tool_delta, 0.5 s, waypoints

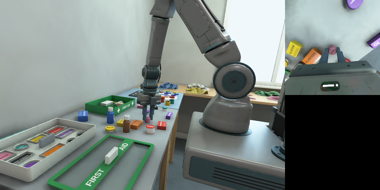R 43 271 759, 0 100 0, 89 0 46, 26. Base. Camera 1097, 1 20 98, 100 -6 0

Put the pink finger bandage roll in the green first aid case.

R524498470500500499498 B500500500
